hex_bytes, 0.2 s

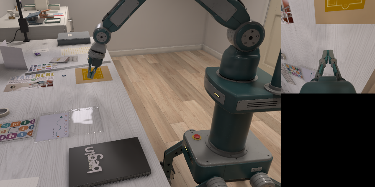R -221 409 951, -34 94 7, 90 30 31, 1. Base. Camera 476, 0 46 89, 100 0 0

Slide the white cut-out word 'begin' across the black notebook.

5AB7A17B98DD747829FFF800800800
